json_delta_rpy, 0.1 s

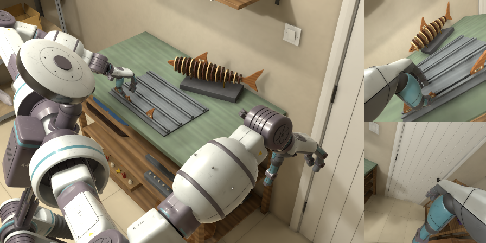R 616 -560 516, 0 0 -100, 100 0 0, 119, tips 21 -14 152, 30 130 154, 6 130 155. L 477 561 83, 5 2 -100, -96 -29 -6, 31, tips 22 -32 153, 30 -83 155, 5 -83 155. Base. Camera 57 -1144 1360, 29 70 -65, 91 -41 -3

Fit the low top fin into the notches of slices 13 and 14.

{"left": {"position": {"x": 0.0, "y": 0.0, "z": -5.5}, "grip": 0.21, "thumb": {"thumb_x": 0.0, "thumb_y": -2.5, "thumb_z": 0.0}, "index": {"index_x": 0.0, "index_y": 3.5, "index_z": 0.0}, "middle": {"middle_x": 0.0, "middle_y": 3.0, "middle_z": 0.0}}}
